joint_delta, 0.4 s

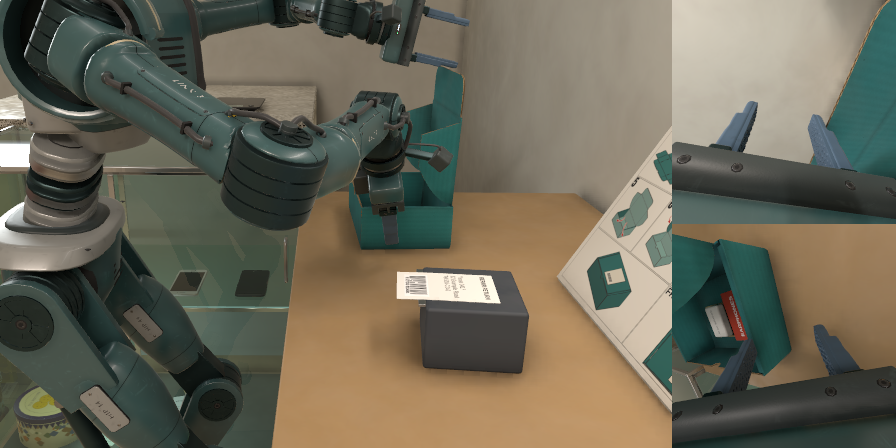R joints 63 43 -75 112 71 -63 71, 447 -63 887, 20 47 -86, -5 -87 -49, 67. L joints 101 38 -96 117 19 -76 0, 584 107 1146, 98 -4 -21, -21 1 -98, 60. Torso joints 384. Base. Camera 260 -1001 1204, 10 94 -32, 99 -11 1

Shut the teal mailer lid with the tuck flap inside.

R497495495492495498499499 L480511493546470468521500 B500500500
